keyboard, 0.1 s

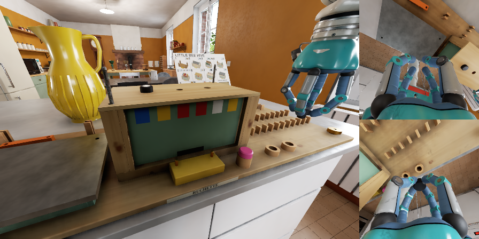R 267 92 264, 0 100 1, 57 1 -82, 18, tips 0 -14 122, 16 0 122, 0 17 123, -15 0 123. L -257 -51 175, -1 100 1, -7 -1 100, 22, tips 0 18 123, 18 0 123, 0 -18 123, -18 0 123. Base. Head -17 24. Camera 209, 0 41 91, 100 0 0

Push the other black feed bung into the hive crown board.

R> a7 r19 w2 x15
